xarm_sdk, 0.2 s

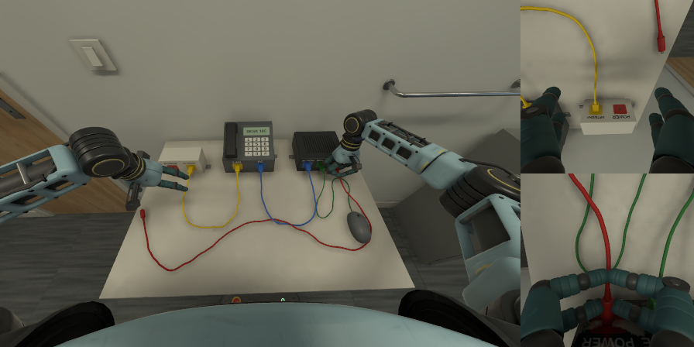R 520 -313 29, -15 0 -99, -1 100 0, 0, tips 19 -5 110, 19 7 110, -19 11 107, -19 -11 107. L 425 281 140, 34 4 -94, -1 100 4, 112, tips 19 66 131, 19 -65 132, -19 -65 131, -19 65 132. Base. Head -2 53. Camera 129 -2 571, 60 -2 -80, -3 -100 0
right.set_servo_cartesian([520.2, -313.0, 28.8, 180.0, -8.5, -179.3])
right.set_gripper_position(0)
right.move_thumb(18.6, -4.9, 110.0)
right.move_index(18.6, 6.9, 110.0)
right.move_middle(-18.6, 11.4, 106.8)
right.move_ring(-18.6, -10.8, 106.9)
left.set_servo_cartesian([424.7, 280.6, 140.4, 177.5, 19.8, 179.6])
left.set_gripper_position(850)
left.move_thumb(18.9, 65.5, 131.3)
left.move_index(18.6, -64.8, 131.5)
left.move_middle(-18.6, -64.7, 131.3)
left.move_ring(-18.6, 64.8, 131.6)
base.move(0.0, 0.0, 0.0)
head.move(-1.7, 53.0)

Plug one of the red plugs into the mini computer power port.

right.set_servo_cartesian([518.3, -312.9, 28.8, 180.0, -8.5, -179.2])
right.move_thumb(18.6, 13.0, 91.3)
right.move_index(18.6, -17.1, 82.0)
right.move_middle(-18.6, -9.6, 86.8)
right.move_ring(-18.6, 10.2, 86.9)
left.set_servo_cartesian([422.9, 282.7, 138.8, 177.5, 19.9, 179.6])
left.set_gripper_position(811)
left.move_thumb(18.9, 58.9, 131.1)
left.move_index(18.6, -58.6, 131.2)
left.move_middle(-18.6, -58.5, 131.0)
left.move_ring(-18.6, 58.6, 131.3)
head.move(-1.9, 52.9)
